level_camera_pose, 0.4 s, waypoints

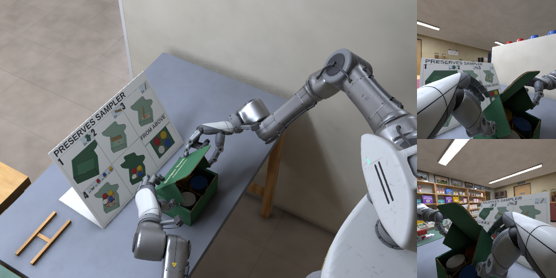R -29 1223 981, -42 62 -66, -89 -42 18, 40, tips 12 12 134, 16 91 135, 7 47 78, -11 43 70. L -122 1206 843, 37 65 66, 57 40 -72, 56, tips 13 -16 135, 25 -87 136, 6 -87 135, -11 -88 131. Base. Camera 1354, 0 76 66, 100 0 0
R493806495458562434411458518040t500500500i500500500m500500500r500500500 L469801461537565566557540428056t500500500i500500500m500500500r500500500 B500500500

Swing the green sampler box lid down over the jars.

R494807495449556435415457529052t499492500i500506500m500500501r500500501 L461790455519577561564537433057t500501500
